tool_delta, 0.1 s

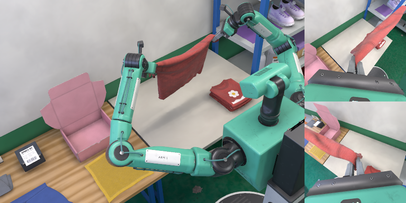R 227 966 1455, -64 74 20, 29 -1 96, 8. L -100 967 1231, 23 74 63, 94 0 -34, 3. Base. Camera 2243, -6 69 73, 100 9 0

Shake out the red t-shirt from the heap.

R461486517500500500501 L464518520499500500503 B500500500
